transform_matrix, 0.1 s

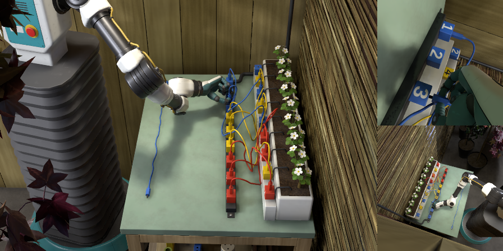R 201 -634 71, -6 -93 -37, 100 -9 5, 1, tips 16 36 105, 19 57 108, 7 46 61, -10 44 55, -22 43 50. Base. Camera -1282 -989 1242, 71 26 -65, 31 -95 -4
matrix: 0.076 0.995 -0.062 0.201 0.367 -0.086 -0.926 -0.634 -0.927 0.047 -0.372 0.071; gripper: 0.001; thumb: 0.016 0.036 0.105; index: 0.019 0.057 0.108; middle: 0.007 0.046 0.061; ring: -0.010 0.044 0.055; little: -0.022 0.043 0.050
base: 0.000 0.000 0.000

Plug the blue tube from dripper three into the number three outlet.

matrix: 0.086 0.995 -0.058 0.199 0.381 -0.087 -0.921 -0.634 -0.921 0.057 -0.386 0.066; gripper: 0.000; thumb: 0.018 0.046 0.100; index: 0.020 0.046 0.102; middle: 0.007 0.045 0.062; ring: -0.010 0.044 0.056
